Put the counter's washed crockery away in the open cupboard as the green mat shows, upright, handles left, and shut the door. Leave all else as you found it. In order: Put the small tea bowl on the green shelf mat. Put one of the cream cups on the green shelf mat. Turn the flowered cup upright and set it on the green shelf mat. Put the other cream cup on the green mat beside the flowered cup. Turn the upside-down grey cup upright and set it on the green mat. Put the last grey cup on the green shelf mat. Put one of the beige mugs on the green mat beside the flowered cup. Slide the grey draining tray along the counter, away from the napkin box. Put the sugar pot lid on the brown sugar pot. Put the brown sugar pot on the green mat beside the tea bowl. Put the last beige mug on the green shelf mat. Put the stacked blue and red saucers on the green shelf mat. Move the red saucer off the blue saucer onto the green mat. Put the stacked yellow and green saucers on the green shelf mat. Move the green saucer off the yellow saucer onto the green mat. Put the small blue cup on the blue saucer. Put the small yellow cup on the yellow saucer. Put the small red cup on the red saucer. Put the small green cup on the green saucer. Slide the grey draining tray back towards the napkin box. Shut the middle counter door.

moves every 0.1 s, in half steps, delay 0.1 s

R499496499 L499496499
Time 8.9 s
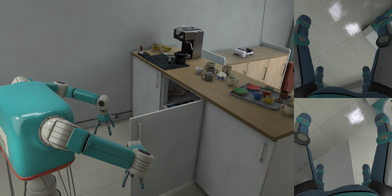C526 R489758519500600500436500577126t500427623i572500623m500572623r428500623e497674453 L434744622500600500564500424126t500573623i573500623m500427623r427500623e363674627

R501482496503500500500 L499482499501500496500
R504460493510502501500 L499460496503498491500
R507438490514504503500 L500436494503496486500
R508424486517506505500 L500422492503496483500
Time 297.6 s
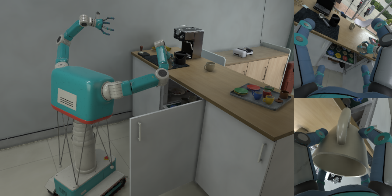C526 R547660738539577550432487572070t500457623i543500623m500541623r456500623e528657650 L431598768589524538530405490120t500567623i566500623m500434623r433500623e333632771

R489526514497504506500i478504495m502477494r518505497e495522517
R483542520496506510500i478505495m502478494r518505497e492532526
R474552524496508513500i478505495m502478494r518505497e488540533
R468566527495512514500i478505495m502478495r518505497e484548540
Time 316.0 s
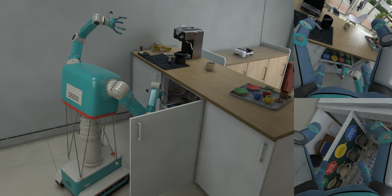C526 R532737742518575563584455530097t500444623i556500623m500555623r445500623e507734648 L454598781593524527529405486120t500567623i566500623m500434623r433500623e358632795

R495434526476478496500e577396538
R506430511474484495500e570388531
R517428497474490495500e563386524
R525424488474496495500e553384517
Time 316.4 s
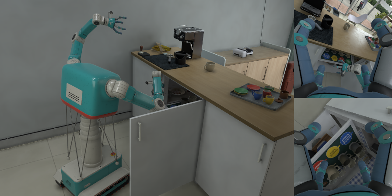C526 R530723748511585552576459551097t500444623i556500623m500555623r444500623e524712657 L454598781593524527529405486120t500567623i566500623m500434623r433500623e358632795

R535418481474502495500e543380511
R538412472476506496500e533382504
R540410464480510498500e525388494
R539410460484514499500e518396490
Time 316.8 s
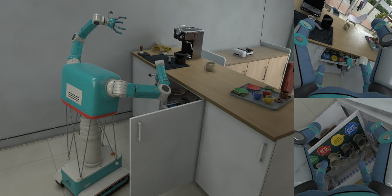C526 R537706744514593535575467557097t500444623i556500623m500555623r444500623e533686659 L454597781593524527529405486120t500567623i566500623m500434623r433500623e358632795

R537410458486516500500e511402486
R532414456487516502500e505412483
R528418457492516503500e502424477
R522426460494514503500e500434475
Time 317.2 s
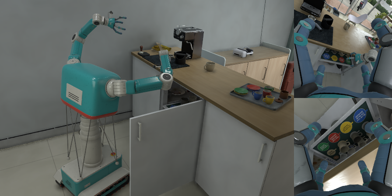C526 R546688735517596522581473552097t500444623i556500623m500555623r444500623e536665656 L454598781593524527529405486120t500567623i566500623m500434623r433500623e358632795

R518436464497512503500e498446482
R514442469497512503500e495456482
R509456473497510503500e496464487
R505470480499506501500e498480487
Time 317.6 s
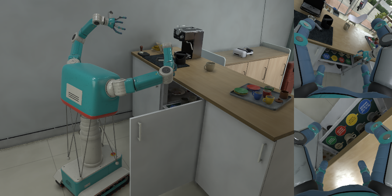C526 R550674727517597518586477544097t500444623i556500623m500555623r445500623e536652652 L454597781593524527529405486120t500567623i566500623m500434623r433500623e358632795

R503482489e498488490
R500490494500502500500e499492496
R500496497
hold
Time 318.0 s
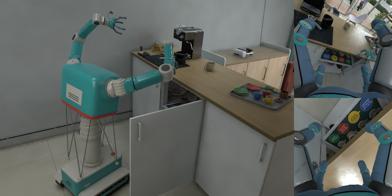C526 R551670724517597516588478542097t500444623i556500623m500555623r444500623e535649650 L454598781593524527529405486120t500567623i566500623m500434623r433500623e358632795

hold
hold
hold
B502500497
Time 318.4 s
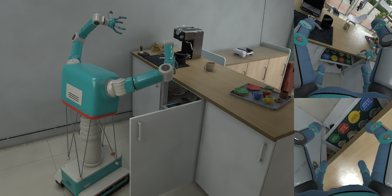C526 R551670724517597517588478542097t500444623i556500623m500555623r444500623e535649650 L454598781593524527529405486120t500567623i566500623m500434623r433500623e358632795

B509500488
B520499472
R503500500 L504500501 B531498454
R506500497 B540497442
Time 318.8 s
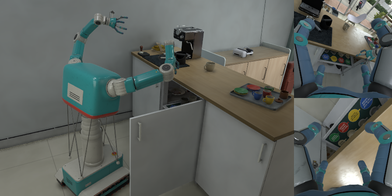C526 R557670722518597516590477538097t500444623i556500623m500555623r445500623e539649647 L463597782594524523528405485120t500567623i566500623m500434623r433500623e372632804

B547495436
L501498499 B552493433
R501500499 B555491436
B555489444
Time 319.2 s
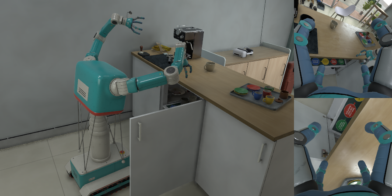C526 R577670704520597512595478520097t500444623i556500623m500555623r445500623e545649635 L497597781597524505524405480120t500567623i566500623m500434623r433500623e407632818

B551487456
B545486465
R499496499 B538484475
B529483487
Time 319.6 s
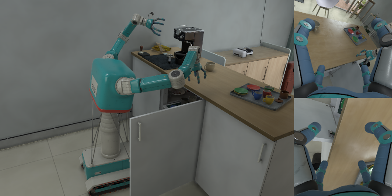C526 R598670681522597508598478499097t500444623i556500623m500555623r445500623e551649621 L535598774596524484520405475120t500567623i566500623m500434623r433500623e455632829

R497496503 L493496502 B517482502
L489494500 B509480515
B512480517
B524481509
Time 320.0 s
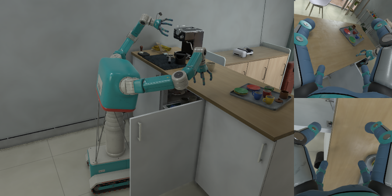C526 R605670677523597507597478494097t500444623i556500623m500555623r444500623e555649619 L547597773595524479518405474120t500567623i566500623m500434623r433500623e469632832

B537482515
B549483519
L497496503 B558484521
B562485521
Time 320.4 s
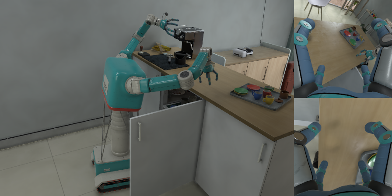C526 R618670678523597506597478492097t500444623i556500623m500555623r444500623e567649621 L562598775594524477518405474120t500567623i566500623m500434623r433500623e486632835

B563486522
B560487522
B553488523
B543488523
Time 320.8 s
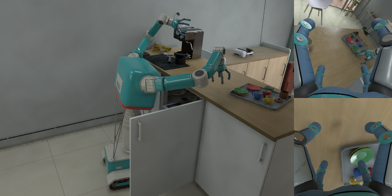C526 R642670684523597506597478492097t500444623i556500623m500555623r444500623e591649627 L587598781594524477518405474120t500567623i566500623m500434623r433500623e510632842

B530489523
B516489523
hold
hold
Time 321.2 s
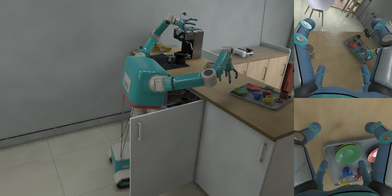C526 R654670692522597507597478495097t500444623i556500623m500555623r444500623e605649634 L596598787595524480519405474120t500567623i566500623m500434623r433500623e517632846

hold
hold
hold
hold
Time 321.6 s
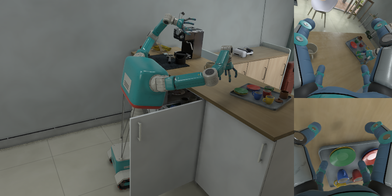C526 R655670693522597507597478496097t500444623i556500623m500555623r444500623e606649635 L596598788595524481519405474120t500567623i566500623m500434623r433500623e517632846

hold
hold
hold
R501502499t500498500i502500500m500502500r498500500 B500500500
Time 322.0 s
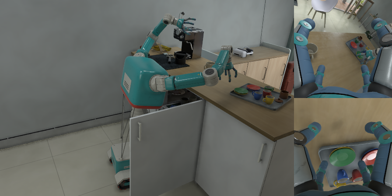C526 R655670693523597507597478496097t500444623i556500623m500555623r444500623e606649635 L595598788595524481519405474120t500567623i566500623m500434623r433500623e517632846

R503506497500500503500t500490500i510500500m500511500r490500500
R503510497499500504500t500483500i517500500m500517500r483500500
R507514498497500506500
R510518498497500506500
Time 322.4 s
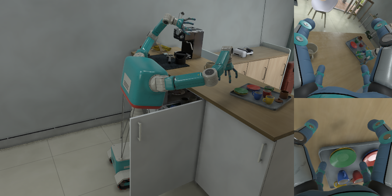C526 R655672693520598506598480496123t500432624i568500623m500568623r432500623e606650636 L595598788595524481519405474120t500567623i566500623m500434623r433500623e517632846

R508516497499500507500
R508518497499500507500
R508518497499500507500
R508518497497500506500
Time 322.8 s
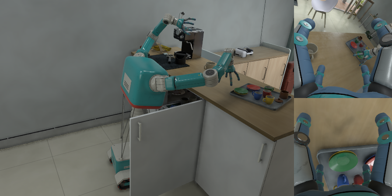C526 R657676693516599505599485496126t500427623i573500623m500573623r427500623e607651637 L595598788595524481519405474120t500567623i566500623m500434623r433500623e517632846

R508518497497500506500
R508518497499500507500
R508518497499500507500
R507518498496500507500
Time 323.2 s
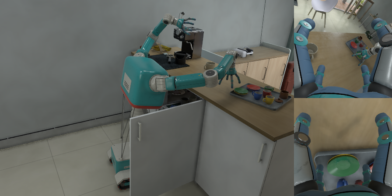C526 R660681692510599504599490496126t500427623i573500623m500573623r427500623e608653640 L595598788595524481519405474120t500567623i566500623m500434623r433500623e517632846

R507520498496500507500
R506522497499500507500
R503522497499500507500
R500520500497500509500
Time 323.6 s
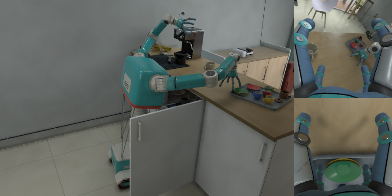C526 R661686692505600501600495497126t500427623i573500623m500573623r427500623e609655643 L595598788595524481519405474120t500567623i566500623m500434623r433500623e517632846

R500516500499500507500
R500508500
R499502499
hold
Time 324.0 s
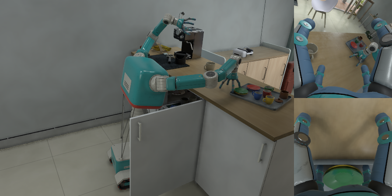C526 R662690692500600501600500497126t500427623i573500623m500573623r427500623e609657645 L595598788595524481519405474120t500567623i566500623m500434623r433500623e517632846

hold
hold
hold
R497494500
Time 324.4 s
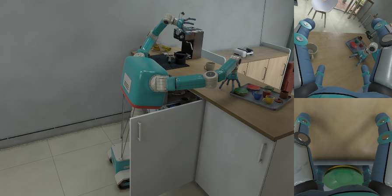C526 R662690692500600501600500496126t500427623i573500623m500573623r427500623e609657645 L595598788595524481519405474120t500567623i566500623m500434623r433500623e517632846

hold
hold
hold
R494496503
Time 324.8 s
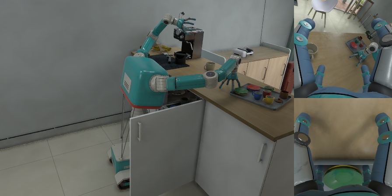C526 R661690692500600501600500496126t500427623i573500623m500573623r427500623e609657645 L595598788595524481519405474120t500567623i566500623m500434623r433500623e517632846

R489496506
R485498510
R478498515499500501500
R469496523e499490499
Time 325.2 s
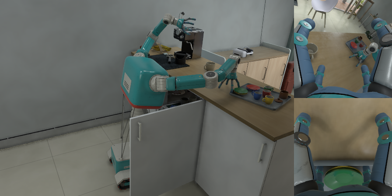C526 R660690693500600501600500496126t500427623i573500623m500573623r427500623e609657644 L595598788595524481519405474120t500567623i566500623m500434623r433500623e517632846

R461496529e496482493
R455496532
R448496536m500498501
R443498542m500497501
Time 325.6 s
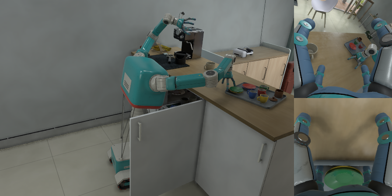C526 R651690700500600500600500496126t500427623i573500623m500574622r427500623e609655643 L595597788595524481519405474120t500567623i566500623m500434623r433500623e517632846

R440498545e499490504
R437496545m500496502e500480508
R436496546e497484514
R437498548m500496502
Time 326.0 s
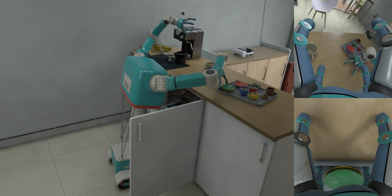C526 R640690708500600500600500496126t500427623i573500623m500574622r427500623e609653644 L595598788595524481519405474120t500567623i566500623m500434623r433500623e517632846

R437498548
R437498548
R437496548m500496502
R437496548
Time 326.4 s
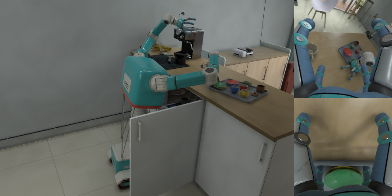C526 R625690720500600500600500496126t500427623i573500623m500574623r427500623e609652651 L595598788595524481519405474120t500567623i566500623m500434623r433500623e517632846

R436498546m500495502
R436498546
R439498546500500500500
R437498548
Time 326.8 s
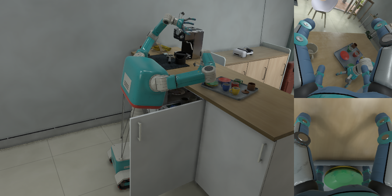C526 R612690730500600500600500496126t500427623i573500623m500573623r427500623e608651660 L595598788595524481519405474120t500567623i566500623m500434623r433500623e517632846

R437498548e490486548
R437496548e488486547
R439496546
R441498543
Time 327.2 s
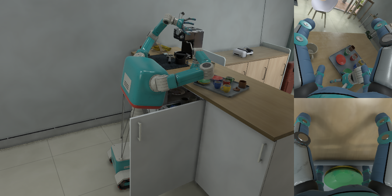C526 R600690739500600500600500496126t500427623i573500623m500572624r427500623e607649668 L595598788595524481519405474120t500567623i566500623m500434623r433500623e517632846

R444498541m500497500
R450496538
R455496532
R465498525m500499500
